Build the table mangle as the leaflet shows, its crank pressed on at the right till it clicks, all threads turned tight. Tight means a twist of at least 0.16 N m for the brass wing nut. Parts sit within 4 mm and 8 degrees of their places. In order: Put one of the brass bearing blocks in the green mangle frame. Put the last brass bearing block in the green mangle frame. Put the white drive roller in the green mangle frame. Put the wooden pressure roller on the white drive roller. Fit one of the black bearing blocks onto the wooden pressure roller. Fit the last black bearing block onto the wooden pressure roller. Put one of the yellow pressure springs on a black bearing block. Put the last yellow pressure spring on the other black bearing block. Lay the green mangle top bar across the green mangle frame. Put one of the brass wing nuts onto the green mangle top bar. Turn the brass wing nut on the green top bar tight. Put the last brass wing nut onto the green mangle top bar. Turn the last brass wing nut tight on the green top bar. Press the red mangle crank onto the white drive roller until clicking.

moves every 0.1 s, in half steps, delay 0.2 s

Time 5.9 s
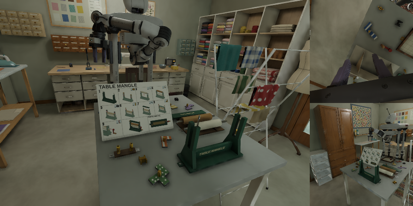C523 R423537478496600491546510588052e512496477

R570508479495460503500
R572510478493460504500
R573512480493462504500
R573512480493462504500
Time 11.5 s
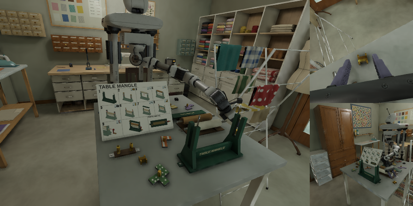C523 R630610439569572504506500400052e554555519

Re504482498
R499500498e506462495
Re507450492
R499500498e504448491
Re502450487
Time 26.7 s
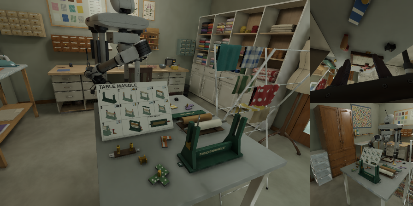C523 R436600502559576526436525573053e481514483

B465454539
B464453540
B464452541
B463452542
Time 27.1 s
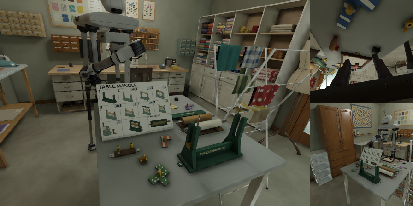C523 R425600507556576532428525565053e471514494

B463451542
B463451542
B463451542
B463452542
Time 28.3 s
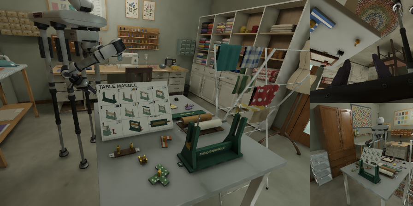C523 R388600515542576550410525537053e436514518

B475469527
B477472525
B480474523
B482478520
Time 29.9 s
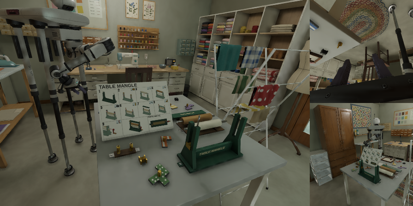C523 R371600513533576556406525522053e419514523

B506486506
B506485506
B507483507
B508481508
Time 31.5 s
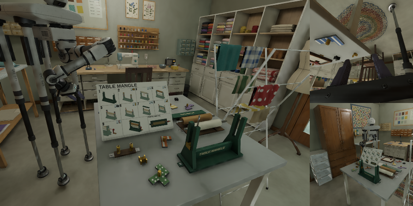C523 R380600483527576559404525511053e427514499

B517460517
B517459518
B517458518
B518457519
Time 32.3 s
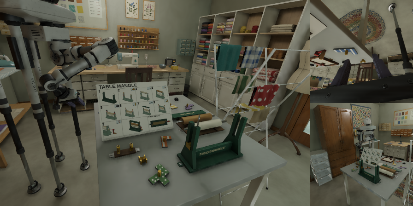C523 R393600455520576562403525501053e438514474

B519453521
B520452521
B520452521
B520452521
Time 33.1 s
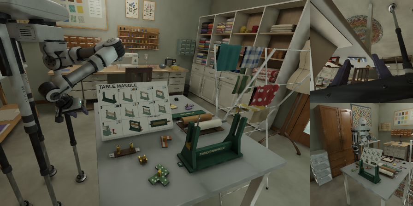C523 R408600428513576563404525490053e450514454

B521451521
B521451521
B520452521
B520452521
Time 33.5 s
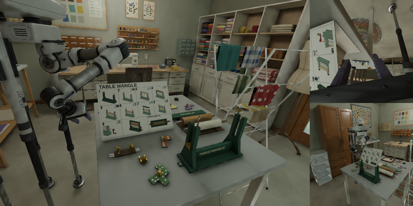C523 R418600414509576564404525484053e459514442

B520452520
B520453520
B519453520
B519454520
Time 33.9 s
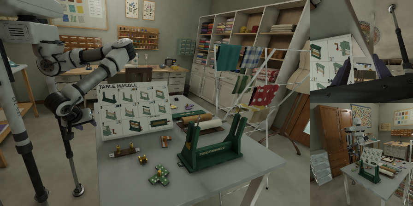C523 R428600400506576564406525479053e467514431

B519454520
B519455520
B518456519
B518457518
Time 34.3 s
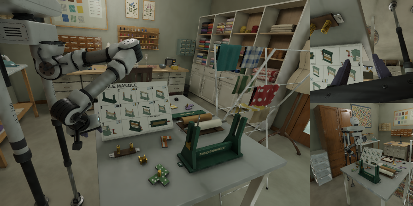C523 R441600386501576565407525473053e479514418

B517458518
B517459518
B516461517
B516462517
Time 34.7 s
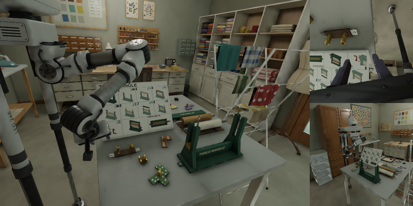C523 R452600376498576565409525468053e488514410

B515463516
B515464516
B514465515
B514466514
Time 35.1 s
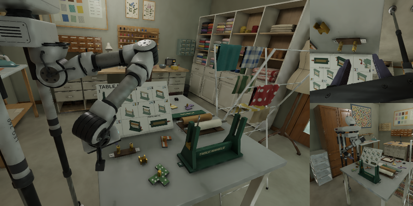C523 R461600367495576565410525463053e496514403

B513468513
B512470513
B511472513
B511474512
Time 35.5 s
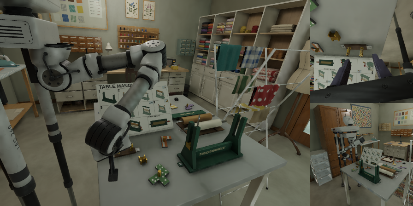C523 R470600360493576564412525460053e501514398

B510475511
B510477510
B509478509
B508480508
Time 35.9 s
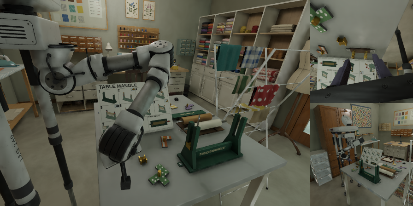C523 R478600354490576564413525457053e509514392

B507482507
B506485507
B505486506
B505488505
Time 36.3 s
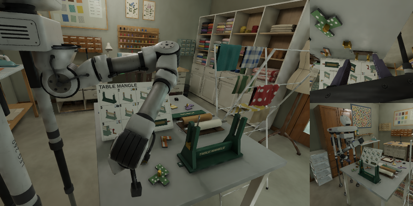C523 R483600350489576564414525455053e513514389

B504490504
B503492503
B502494503
B502496502
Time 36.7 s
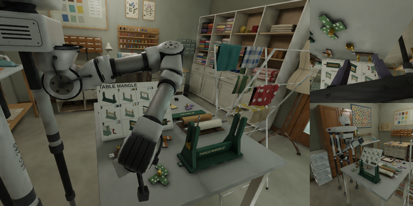C523 R486600348488576564415525454053e515514388

hold
hold
hold
hold
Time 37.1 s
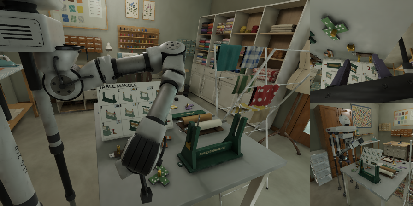C523 R488600347487576564415525453053e517514387

hold
R508512525502502508500
R515522551502506517500
R521532570503508523500
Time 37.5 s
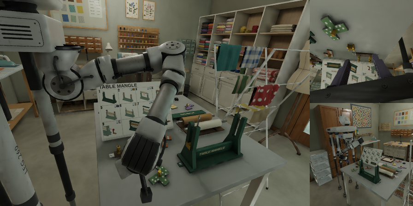C523 R488600347487576564415525453053e516514387

R524534576502508526500
R523534574502508526500
R519528567502508521500
R515522551502506517500
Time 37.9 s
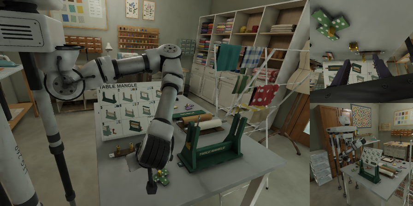C523 R492606362478572566410510458053e513518401

R510516537502504512500
R507510521
hold
hold
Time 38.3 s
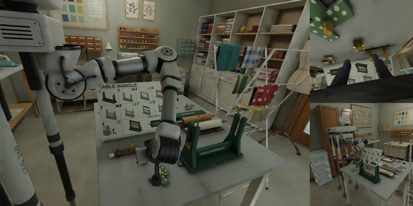C523 R495611372472568568408500462053e511520407

hold
R496520505
R491540514
R490546516
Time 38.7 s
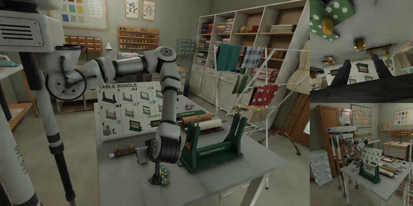C523 R495612372472568568408501462053e511520407

R492540515500498500500
R495534512
R497526511
R498514505
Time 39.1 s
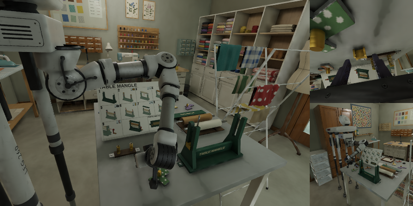C523 R493621375472568568408500461053e511526407

hold
hold
R500500500498500501460
R500500500500500500460
R500500500500500500460
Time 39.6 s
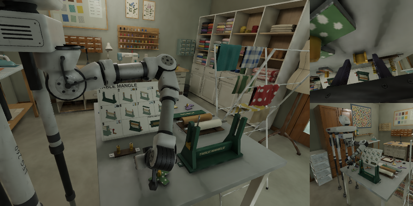C523 R493623376472568568408500461053e511527408

hold
R500500500500500500460
R500500500500500500466
hold
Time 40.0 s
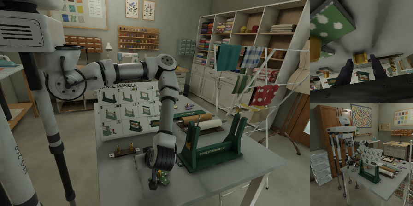C523 R493623376472568567408500461030e511527408

hold
R500496500
R500478500
R500458500
R500442500497488495500
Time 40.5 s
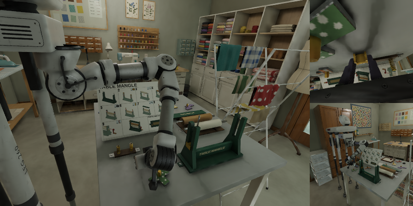C523 R493622376472568567408500461029e511527408

R503436501494476488500
R507432501492468484500
R509430500492466484500
R514430502492466484500
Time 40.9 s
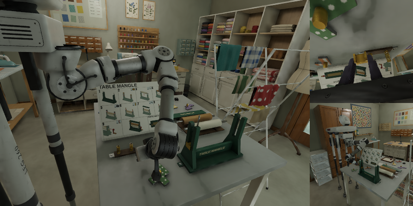C523 R493612376469571563411503454029e507518413

R520432503493466486500
R525434505494464488500e450460537
R530436505494464488500e451480544
R532438506492464489500e452498547
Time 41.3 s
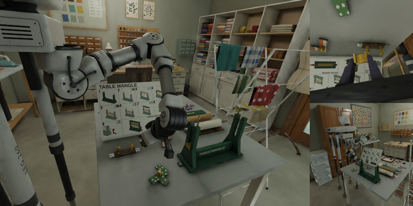C523 R496598376464579550426509433029e497505422

R533440508493464490500e455492539
R537444510494462489500e459482526
R541446510495462491500
R544448511494464492500
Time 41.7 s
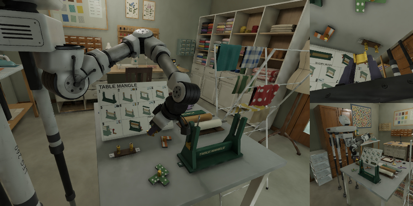C523 R502585377460584536447510416029e487502430

R546450510494464492500e478502518
R547454512495462494500e486520521
R549458513495462496500e491516514
R550462514495462496500e493500504
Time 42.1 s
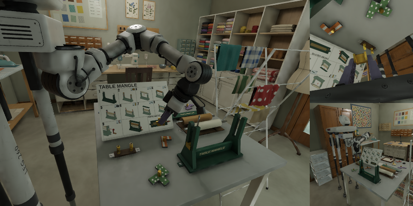C523 R512574379458588521471509405029e480499434

R552462513494462497500
R552466513494462497500
R555470514495462498500
R557472513495462498500
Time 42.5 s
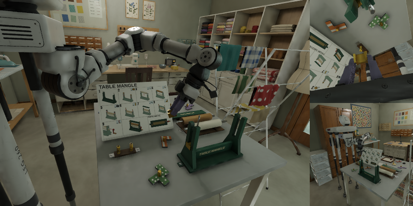C523 R523564382457590503503505400029e479501436

R557474513496462500500
R555478514496462500500
R555482514496462500500
R557484513494462501500
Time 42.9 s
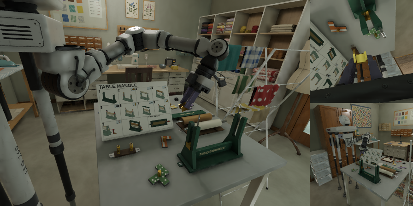C523 R534559384458590490527502404029e480501435

R557484515494462501500
R557488515494460501500
R557490515494460501500
R557492513495462503500
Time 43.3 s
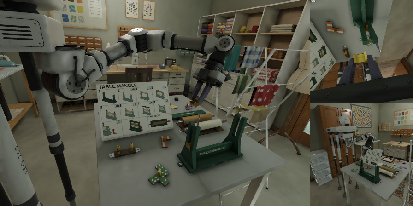C523 R547555388463589474555498416029e484503433

R555494514493462504500
R555496514492462502500
R556498516492462502500
R557498513493462504500
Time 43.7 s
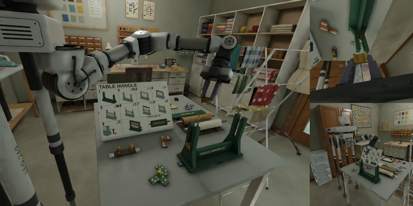C523 R559554391470587460576496435029e488506431

R556500512493462504500
R556502512492462502500
R554504513490462503500
R555504514490462503500
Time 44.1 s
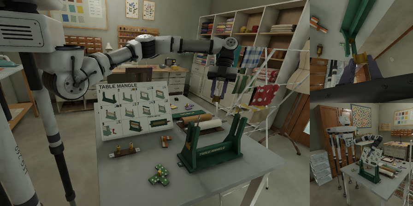C523 R569554393479584450589495455029e491508429

R556506512490464503500
R553506511490464503500
R553506511488462504500
R553506511488462502500
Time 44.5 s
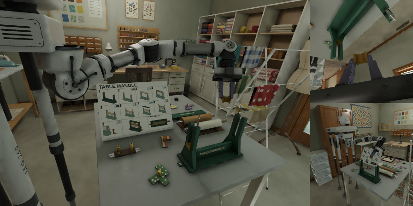C523 R581555396492580441598495481029e495513427

R553508511488462502500
R552508509488464502500
R549508508488466502500
R542506507489470501500
